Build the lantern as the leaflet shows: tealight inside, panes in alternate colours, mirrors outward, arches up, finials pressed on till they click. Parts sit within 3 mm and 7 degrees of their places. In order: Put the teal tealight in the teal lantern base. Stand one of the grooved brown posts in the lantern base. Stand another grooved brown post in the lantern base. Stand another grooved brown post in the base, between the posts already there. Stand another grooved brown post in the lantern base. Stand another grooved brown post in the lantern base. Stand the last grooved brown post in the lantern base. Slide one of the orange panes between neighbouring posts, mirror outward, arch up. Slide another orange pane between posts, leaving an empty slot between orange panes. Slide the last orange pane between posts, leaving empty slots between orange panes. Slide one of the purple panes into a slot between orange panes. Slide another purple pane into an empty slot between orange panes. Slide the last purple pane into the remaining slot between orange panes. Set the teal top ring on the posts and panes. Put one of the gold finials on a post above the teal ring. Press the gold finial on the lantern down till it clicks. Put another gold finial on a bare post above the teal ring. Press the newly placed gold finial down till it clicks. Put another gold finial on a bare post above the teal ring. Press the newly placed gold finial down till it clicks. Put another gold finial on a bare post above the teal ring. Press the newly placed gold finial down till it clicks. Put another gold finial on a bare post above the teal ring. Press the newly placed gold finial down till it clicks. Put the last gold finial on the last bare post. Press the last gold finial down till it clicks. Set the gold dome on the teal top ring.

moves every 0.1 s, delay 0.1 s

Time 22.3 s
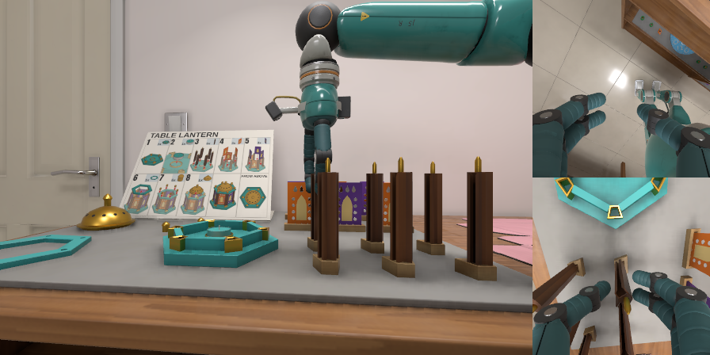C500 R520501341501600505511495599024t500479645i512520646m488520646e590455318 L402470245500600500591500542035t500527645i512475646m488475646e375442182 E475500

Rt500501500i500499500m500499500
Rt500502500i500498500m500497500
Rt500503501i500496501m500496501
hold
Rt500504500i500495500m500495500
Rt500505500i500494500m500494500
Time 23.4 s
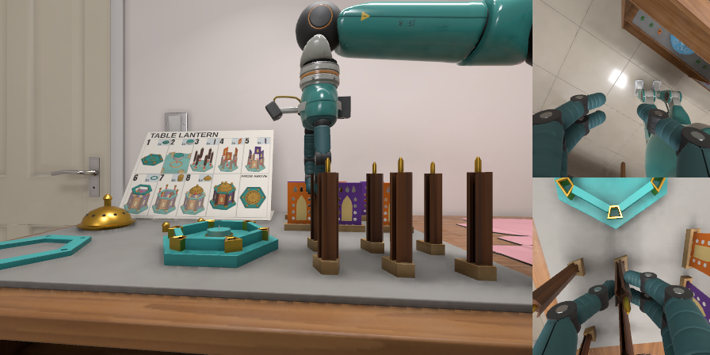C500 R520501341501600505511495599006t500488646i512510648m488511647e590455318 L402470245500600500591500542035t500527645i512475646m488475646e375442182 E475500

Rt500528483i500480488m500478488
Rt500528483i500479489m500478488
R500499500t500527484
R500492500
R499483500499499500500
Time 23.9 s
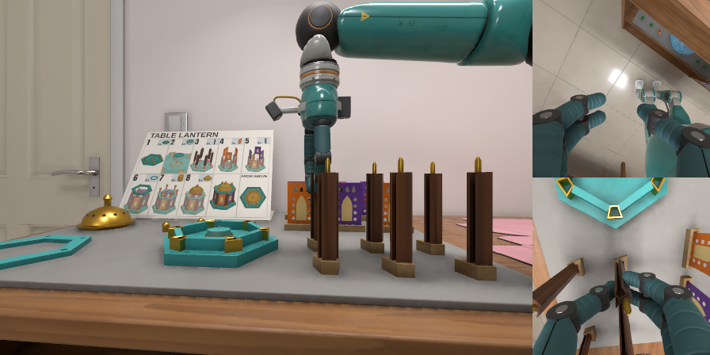C500 R520500341501600505511495599002t500490645i512509646m488509646e590455318 L402470245500600500591500542035t500527645i512475646m488475646e375442182 E475500

R493476503499497500500
R483476507500495500500
R469483512500491500500e466493512
R458492517500487500500
R453495519500485500500
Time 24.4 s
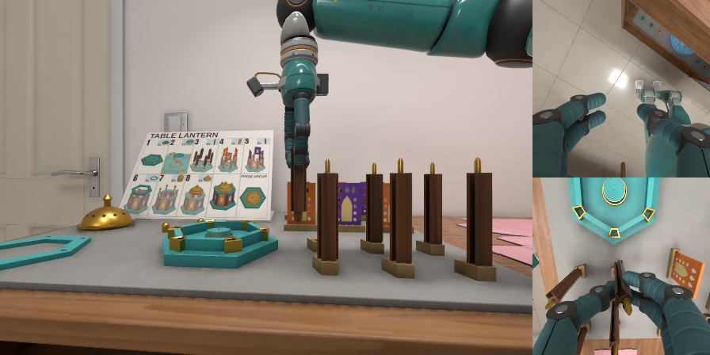C500 R508490346500600504496496600002t500490644i512509646m488509646e576452323 L402471245500600500591500542035t500527645i512475646m488475646e375442182 E475500

R453497519501484500500
R452495519501484501500
R452496519501485501500
R454496519501485501500
R459498518501486501500
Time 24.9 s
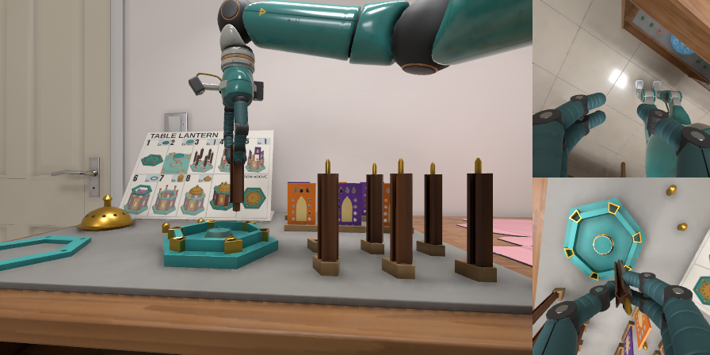C500 R482488356499600503468496595002t500490644i512509646m488509646e547452325 L402471245500600500591500542035t500527645i512475646m488475646e375442182 E475500

R472506512501491501500
R487513506501496501500
R496511503
R499506501
R500503500501500500500
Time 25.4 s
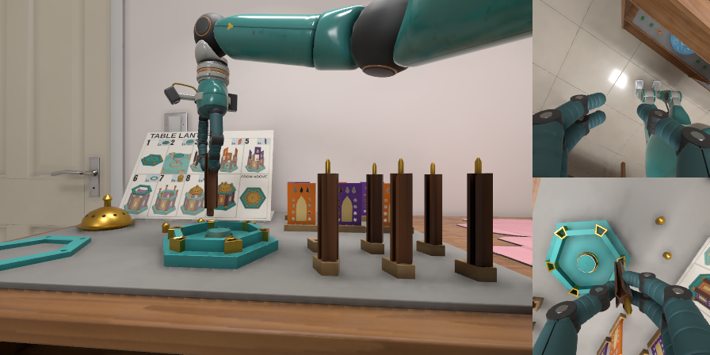C500 R474491360497600504459495591002t500490644i512509646m488509646e539454325 L402471245500600500591500542035t500527645i512475646m488475646e375442182 E475500

hold
hold
R500500500
R499502499501499500500
R498504499502499499500
R499505500502499499500
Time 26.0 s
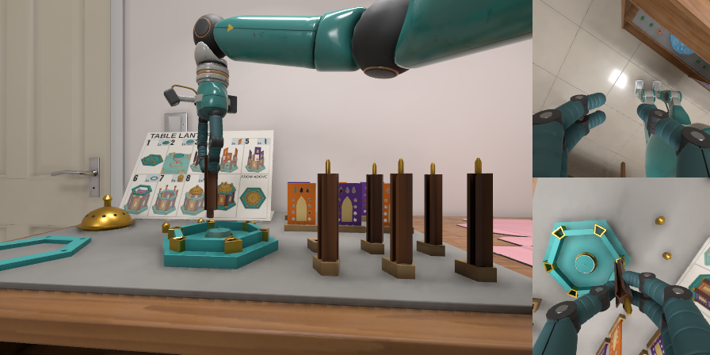C500 R473492360498600506459494591002t500490644i512509646m488509646e539454325 L402471245500600500591500542035t500527645i512475646m488475646e375442182 E475500

R499505500
R500505500
R500505500
R500505500
R500506500
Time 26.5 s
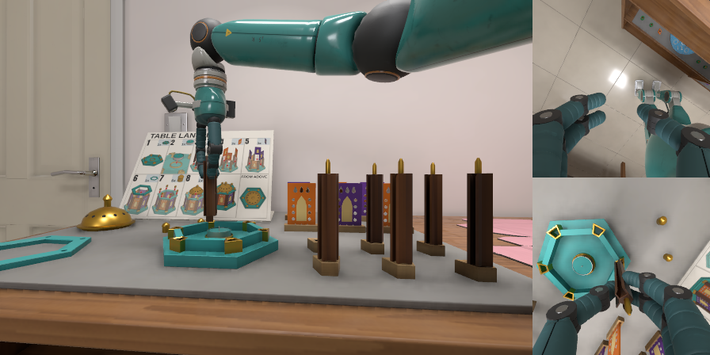C500 R473495360498600507458493590002t500490644i512509646m488509646e540455325 L402471245500600500591500542035t500527645i512475646m488475646e375442182 E475500

R500506500
R500505500
R500503500
hold
hold
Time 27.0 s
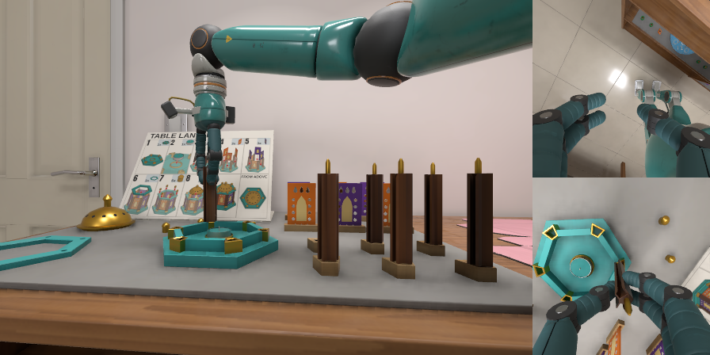C500 R473497360498600507458493590004t500489645i512510646m488510647e540456325 L402471245500600500591500542035t500527645i512475646m488475646e375442182 E475500

Rt500518491i500486494m500485494
Rt500504498i500497499m500496499
Rt500499500i500501500m500501500
Rt500498500i500502500m500502500
Rt500497500i500503500m500503500
Rt500495500i500505500m500506500
Rt500486500i500513500m500514499
Rt500489501i500511500m500511500
hold
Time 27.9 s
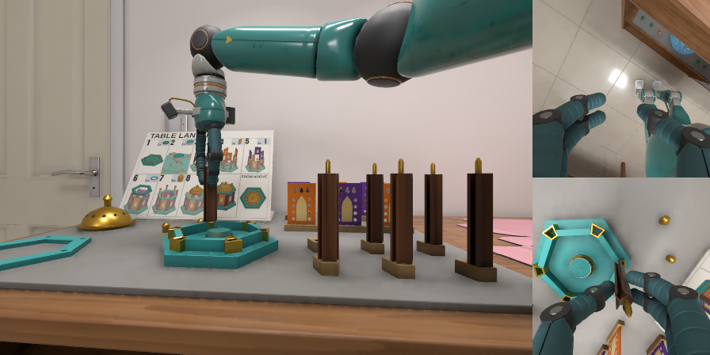C500 R473498360498600507458493590022t500480645i512518647m488519646e540457325 L402471245500600500591500542035t500527645i512475646m488475646e375442182 E475500

Rt500498500
hold
R500499500
hold
hold
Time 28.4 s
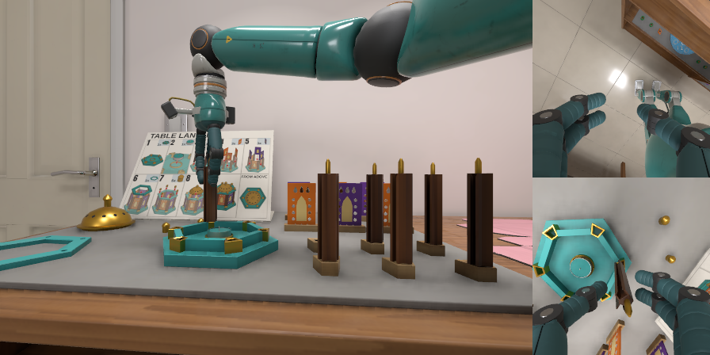C500 R473497360498600507458493590031t500475645i512524647m488524647e540456325 L402471245500600500591500542035t500527645i512475646m488475646e375442182 E475500

R500497500
R500489500
R500479500
R500466500
R502458498500501500500e494474492
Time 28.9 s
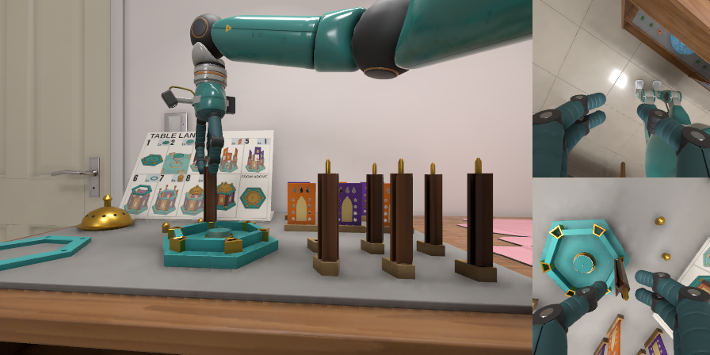C500 R473488360498600507458493591031t500475645i512524647m488524647e538452324 L402471245500600500591500542035t500527645i512475646m488475646e375442182 E475500

R510458491500503500500e505471492
R520466483500507500500e523472494
R530484474499510500500e540480498
R536499469499512500500
R537509467498513500500
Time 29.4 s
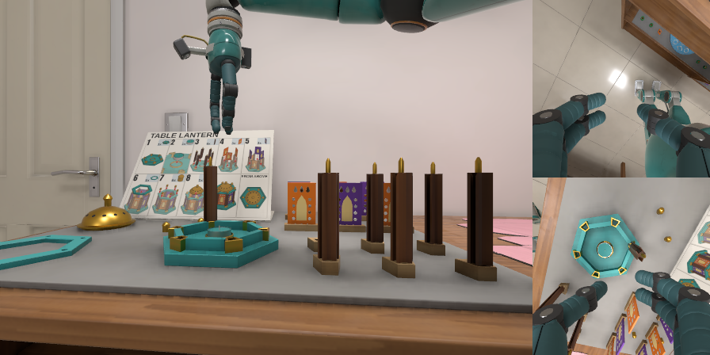C500 R486475349499600507472493596031t500475645i512524647m488524647e553440322 L402471245500600500591500542035t500527645i512475646m488475646e375442182 E475500

R537510467498513500500
R538509466499513500500
R538509466499513500500
R538509466498513500500e542499488
R537509467498513500500
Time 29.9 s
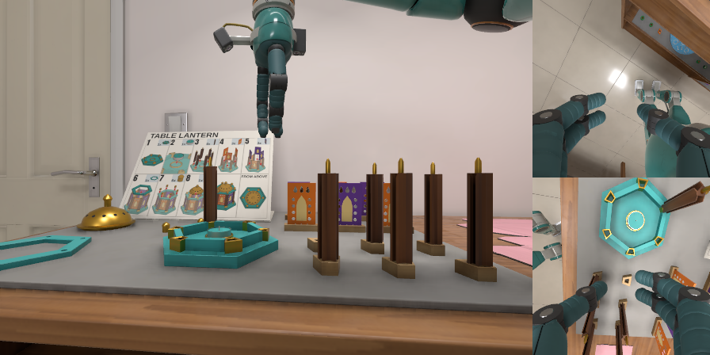C500 R506480330500600506496494600031t500475645i512524647m488524647e578440318 L402470245500600500591500542035t500527645i512475646m488475646e375442182 E475500

R534510469499512499500
R528513474499510499500
R516517486499506500500
R505518496
R500511500
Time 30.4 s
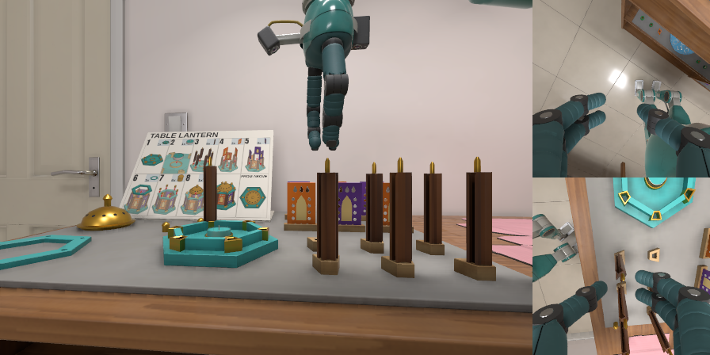C500 R518488320501600505511495599031t500475645i512524647m488524647e591443314 L402470245500600500591500542035t500527645i512475646m488475646e375442182 E475500

hold
hold
hold
R500507500t500504500i500495500m500495500
R500514500500499499500t500507499i500495499m500494499
R501520500t500502500i500497500m500497500
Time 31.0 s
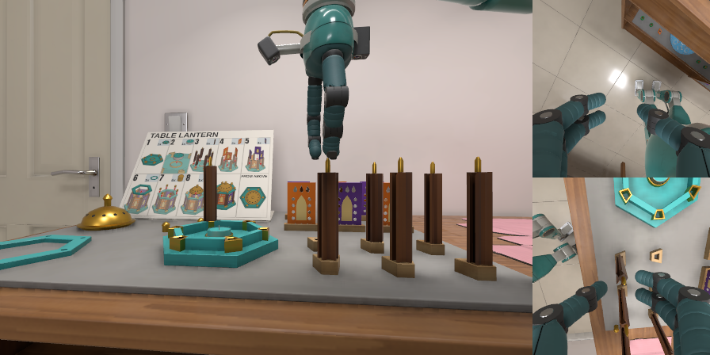C500 R518491319501600504510496599028t500477645i512522647m488522647e591444314 L402470245500600500591500542035t500527645i512475646m488475646e375442182 E475500

R500523500t500506498i500495498m500494498
R500522500t500515494i500488496m500488496e501505501
R500517500t500502500i500498500m500498500e501502500
R500509500t500506498i500496499m500495499
Rt500490504i500506503m500507503
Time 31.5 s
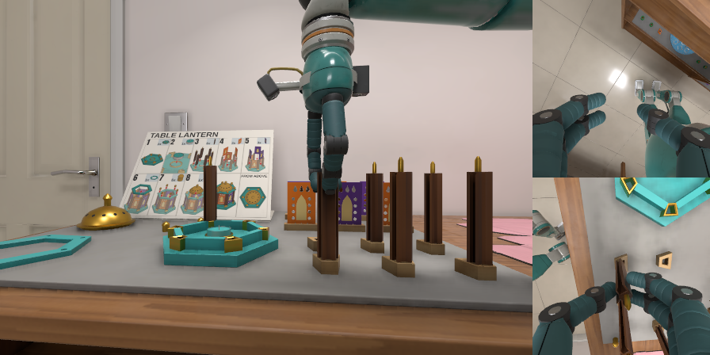C500 R518501319502600504510495599009t500487643i512514644m488513645e592446315 L402470245500600500591500542035t500527645i512475646m488475646e375442182 E475500

Rt500493503
hold
Rt500503501i500497501m500496501
Ri500495500m500494500
Rt500506500i500494500
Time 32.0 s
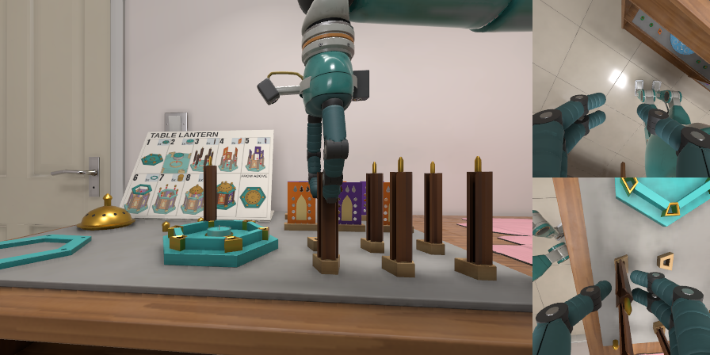C500 R518501319502600504510495599018t500482646i512517647m488517647e592446315 L402470245500600500591500542035t500527645i512475646m488475646e375442182 E475500

Rt500506500i500494500m500493500
Rt500506500i500494500m500494500
Rt500506500i500494500m500494500
Rt500502499i500498499m500497499
Rt500512494i500491496m500490495
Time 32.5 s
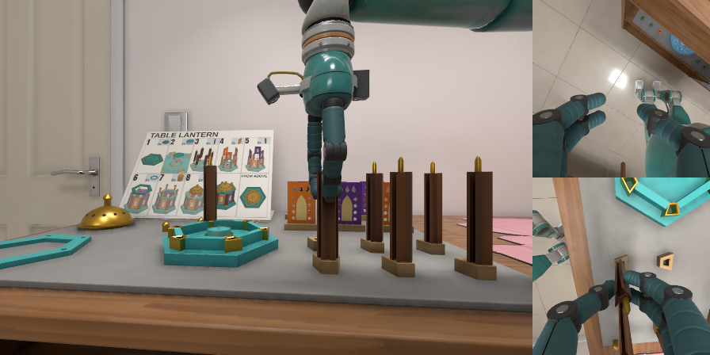C500 R518501320502600504510495599005t500488647i512511648m488510648e592446315 L402470245500600500591500542035t500527645i512475646m488475646e375442182 E475500

Rt500522487i500483491m500482490
Rt500529482i500478488m500477487
R500499500
R500492500t500527484
R500483500500501500500
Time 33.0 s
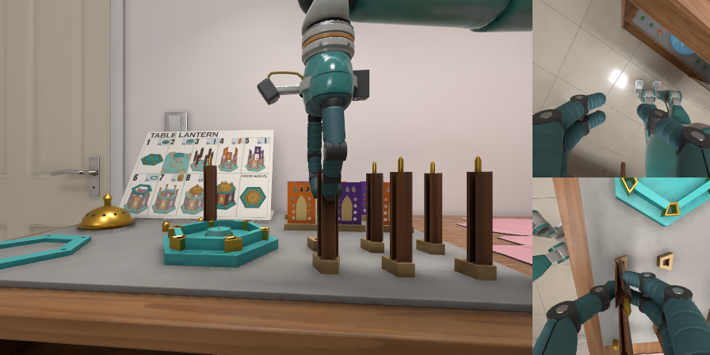C500 R518500320502600505510495599002t500490645i512509646m488509646e592446315 L402470245500600500591500542035t500527645i512475646m488475646e375442182 E475500

R498478502500505500500
R495477506500511500500
R490483511500520500500
R487491515500528501500
R486496516500531501500
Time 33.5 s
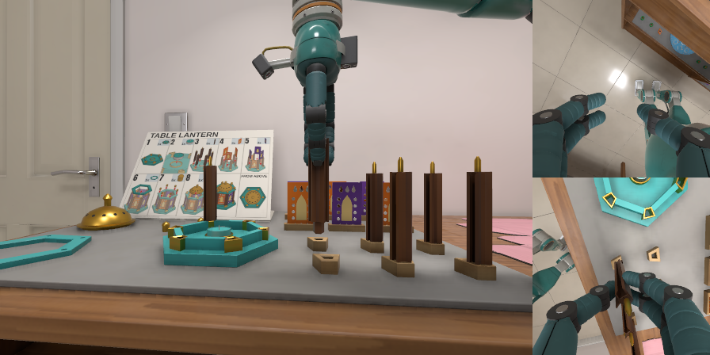C500 R515490324502600504538496592002t500490645i512509646m488509646e587443316 L402470245500600500591500542035t500527645i512475646m488475646e375442182 E475500

R485497517500531501500e483494505
R485497517500532500500
R485496516500532500500
R486497516500531501500
R486496516501531501500
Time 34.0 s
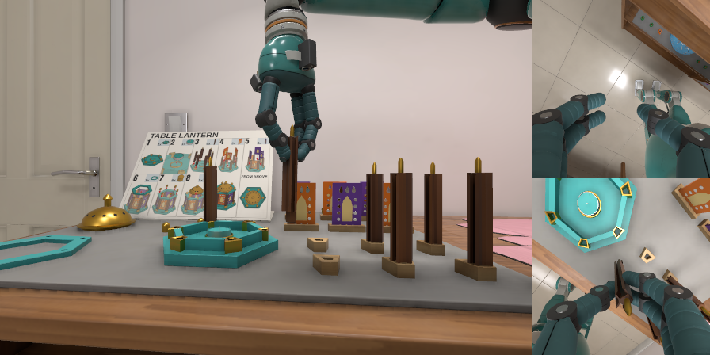C500 R507488333503600501584497554002t500490645i512509646m488509646e577441319 L402470245500600500591500542035t500527645i512475646m488475646e375442182 E475500

R486496516501531500500
R486497516501531500500e482494502
R487498515500530500500
R488500514500527500500
R491507510501518500500
